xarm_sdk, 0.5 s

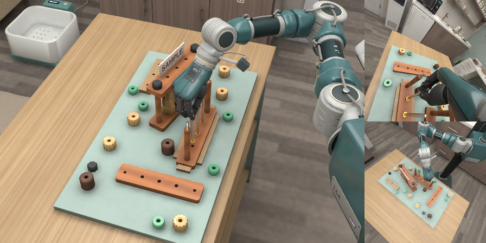R 350 -376 170, 0 0 -100, 85 53 0, 0, tips 15 41 125, 24 53 126, 6 54 126, -10 41 61, -21 40 56. Base. Camera 553 494 1064, -14 -68 -72, -98 20 0
arm.set_servo_cartesian([350.4, -375.5, 169.6, 179.9, 0.2, 122.0])
arm.set_gripper_position(0)
arm.move_thumb(14.9, 40.6, 124.7)
arm.move_index(24.0, 53.2, 126.1)
arm.move_middle(6.5, 53.8, 126.0)
arm.move_ring(-9.6, 41.0, 61.2)
arm.move_little(-21.1, 39.9, 55.8)
base.move(0.0, 0.0, 0.0)

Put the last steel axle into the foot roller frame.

arm.set_servo_cartesian([350.1, -374.7, 162.8, 179.9, 0.2, 122.0])
arm.move_thumb(14.9, 47.2, 123.1)
arm.move_index(23.3, 49.9, 125.1)
arm.move_middle(6.3, 50.7, 124.7)
arm.move_ring(-9.7, 41.1, 60.9)
arm.move_little(-20.8, 39.9, 55.9)
base.move(-0.1, -0.2, 0.0)
